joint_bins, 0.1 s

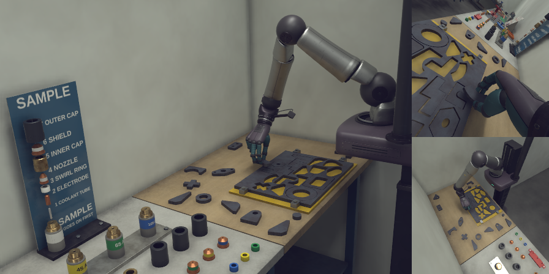R joints -22 54 -31 106 -100 -64 28, 460 94 61, 0 1 -100, 1 100 1, 21, tips 15 29 124, 23 64 126, 7 65 125, -10 43 56, -22 42 51. Torso joints 788. Base. Camera -361 1495 723, 58 -75 -33, -80 -59 -6

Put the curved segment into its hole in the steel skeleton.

125 129 129 123 117 123 122 15 128 128 128 128 128 128 128 128 128 128 128 128 128 128 128 128 128 128 128
